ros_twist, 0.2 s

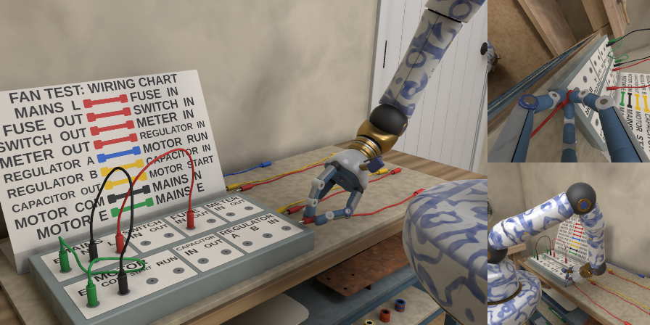R 427 55 74, 1 82 -57, 87 27 40, 9, tips 0 -14 146, 8 5 144, -12 8 146. Base. Camera -110 663 461, 73 -60 -34, -63 -77 0

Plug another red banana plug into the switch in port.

twist: {linear: {x: 0.003, y: 0.016, z: -0.034}, angular: {x: 0.00, y: 0.00, z: 0.00}}
gripper: {position: 0.007}
thumb: {thumb_x: 0.000, thumb_y: -0.005, thumb_z: 0.005}
index: {index_x: 0.005, index_y: 0.006, index_z: 0.005}
middle: {middle_x: -0.001, middle_y: 0.005, middle_z: 0.005}
cmd_vel: {linear: {x: 0.000, y: 0.000}, angular: {z: 0.00}}
